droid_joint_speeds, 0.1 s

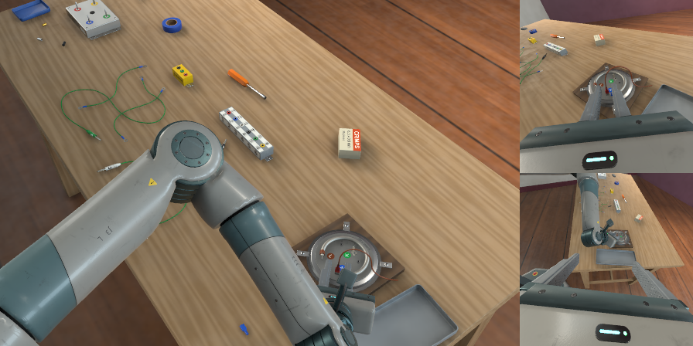R joints 69 26 -33 107 -86 91 -15, 592 -24 300, 7 76 -64, 100 -6 4, 128. L joints 94 31 -119 111 41 -105 -45, 682 317 59, 55 66 -51, 77 -64 0, 24. Torso joints 620. Camera 309 -107 923, 30 60 -74, 89 -46 -1

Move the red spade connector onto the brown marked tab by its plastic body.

[0.00, 0.00, 0.00, 0.00, 0.00, 0.00, 0.00, 0.00, 0.00, 0.02, -0.01, -0.02, -0.02, 0.03, -0.03, 0.81, -0.002]
